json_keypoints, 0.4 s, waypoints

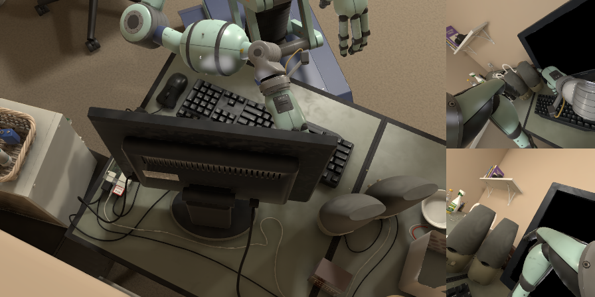R 683 -216 174, 59 6 -81, 80 -12 58, 92, tips 14 -27 116, 22 118 118, 6 41 64, -10 38 59. L 505 -91 329, 0 0 -100, -100 0 0, 96, tips 15 12 123, 21 -106 124, 4 -106 125, -13 -107 122. Camera 1006 -490 1240, -34 10 -94, 33 94 -2
{"right": {"points": [612.0, -223.2, 270.4, 637.9, -210.0, 141.3, 727.7, -222.9, 206.2], "thumb": [13.9, -27.2, 116.3], "index": [22.5, 118.3, 118.5], "middle": [5.8, 40.6, 64.3], "ring": [-10.0, 37.8, 58.7]}, "left": {"points": [505.1, -91.6, 449.0, 447.4, -91.6, 328.9, 563.4, -91.3, 329.1], "thumb": [15.1, 12.0, 123.1], "index": [21.1, -105.7, 124.2], "middle": [4.0, -106.2, 125.3], "ring": [-12.5, -106.9, 121.6]}}

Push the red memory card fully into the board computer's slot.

{"right": {"points": [622.4, -225.8, 270.9, 647.2, -212.5, 141.1, 739.2, -226.0, 207.4], "thumb": [13.7, -28.1, 116.0], "index": [20.5, 123.3, 115.5], "middle": [5.8, 40.7, 64.6]}, "left": {"points": [505.2, -91.8, 448.8, 447.5, -91.8, 328.7, 563.5, -91.5, 329.0]}}
